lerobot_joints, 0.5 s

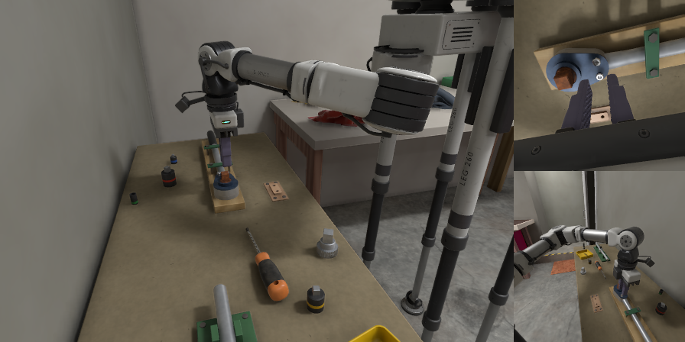R joints -57 99 79 114 77 95 -55, 680 -12 89, 1 0 -100, -6 -100 0, 20. Torso joints 583. Camera 799 677 392, -24 -87 -44, -96 29 -4
{"j1.pos": -56.6, "j2.pos": 99.2, "j3.pos": 79.4, "j4.pos": 113.9, "j5.pos": 77.4, "j6.pos": 95.5, "j7.pos": -55.4, "grip.pos": 18, "t1.pos": 583.5}

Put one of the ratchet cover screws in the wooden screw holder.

{"j1.pos": -56.9, "j2.pos": 96.8, "j3.pos": 82.0, "j4.pos": 115.4, "j5.pos": 80.6, "j6.pos": 93.8, "j7.pos": -55.9, "grip.pos": 18, "t1.pos": 582.1}
